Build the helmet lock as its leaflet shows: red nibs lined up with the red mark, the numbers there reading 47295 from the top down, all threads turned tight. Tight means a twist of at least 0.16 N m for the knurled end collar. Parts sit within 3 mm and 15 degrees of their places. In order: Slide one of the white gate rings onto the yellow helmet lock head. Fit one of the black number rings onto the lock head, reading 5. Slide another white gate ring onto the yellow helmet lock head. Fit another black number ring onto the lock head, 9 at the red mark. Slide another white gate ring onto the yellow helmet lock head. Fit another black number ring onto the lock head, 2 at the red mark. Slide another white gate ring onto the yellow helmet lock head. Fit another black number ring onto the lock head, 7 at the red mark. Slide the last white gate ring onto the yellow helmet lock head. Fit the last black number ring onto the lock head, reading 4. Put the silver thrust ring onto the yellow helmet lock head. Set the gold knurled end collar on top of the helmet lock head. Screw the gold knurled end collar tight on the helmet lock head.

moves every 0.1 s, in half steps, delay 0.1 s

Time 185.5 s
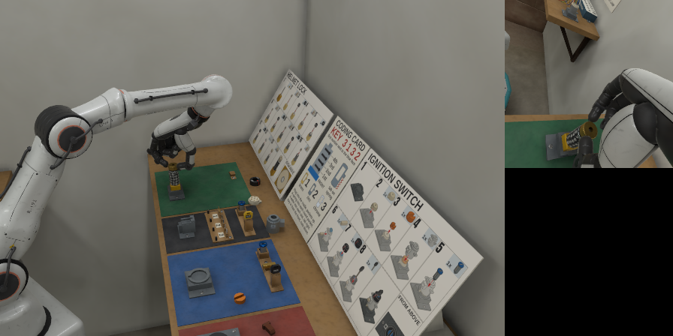C528 R439672573497600501407497537013t524541655i525589657m509562605r486557594l470556585e393607500

R499498498500504500500i500499500
Rt500503499i500498499m500500499r500500499l500500499
R499498498500506500500t501505498i501497498m500500495r500500496l501500496
R499498498500524500500t501503499
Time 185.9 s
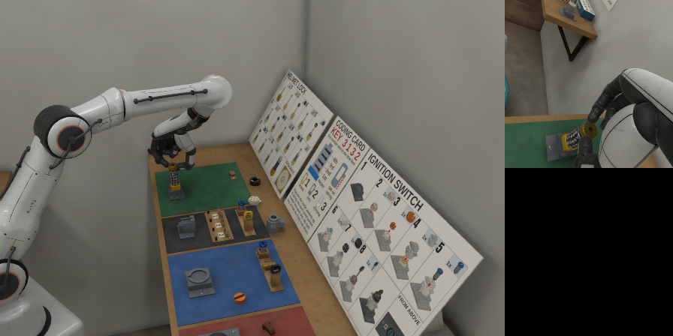C528 R440672573497600501409497540012t524542654i525588656m509562603r486557592l470556583e393607499

R499498498502544499500t501503500m500500495r500500496l501501496
R499498496502564499500t500504499i500496499m500500496r500500496l501501496
R499498496501580497500m500500496r500500496
R501498497501586497500t501505498i501495498m500500496r500501496l500501497
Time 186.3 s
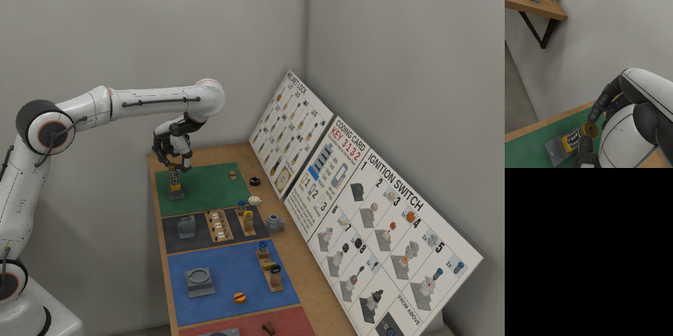C528 R440672572497600501436497577011t524543654i525588656m509562597r486557586l470557578e384598489

R501498497503588497500t502506498i501494498m500500496r500501496l500501497
R499498496505586496500t502507498i501493498m500500496r499501496l500501497
R498496494503580497500m500501496r499501497l500501497
R499498496503572495500r499502498
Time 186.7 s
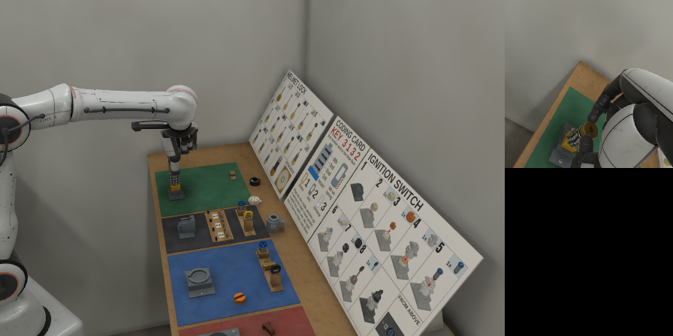C528 R440672572498600502495498600010t524543654i525587656m509562591r486558582l469558574e367591477

R499498498503562495500m500502498r500502498l500501498
R499498496501558496500
R499500496501552496500r500502498
R497500497501546496500
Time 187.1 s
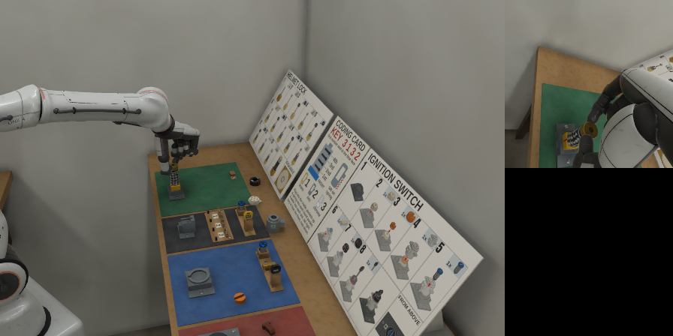C528 R440672572500600503539497592011t524543654i525587656m509564589r486560580l469559572e356589470

R497498499499546498500
R497500499499546498500
R497500499499544498500
R497500499499542498500
